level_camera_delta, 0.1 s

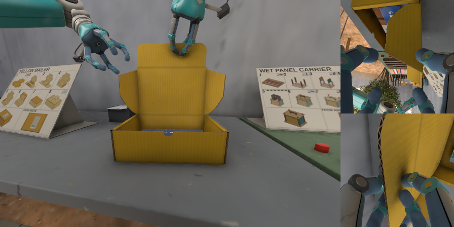R 24 -121 378, -22 80 56, -72 26 -65, 15, tips 0 -16 124, 15 0 125, 0 12 123, -16 0 125. L -165 -80 362, 66 72 -21, -33 53 78, 62, tips 0 38 123, 38 0 123, 0 -37 123, -38 0 123. Base. Head 0 12. Camera 163, 0 21 98, 100 0 0

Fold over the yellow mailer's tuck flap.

R500500500500500500497t500498500i496500498m500495500r503500498 L500500500500500500501t500500500i500500500m500500500r500500500 B500500500
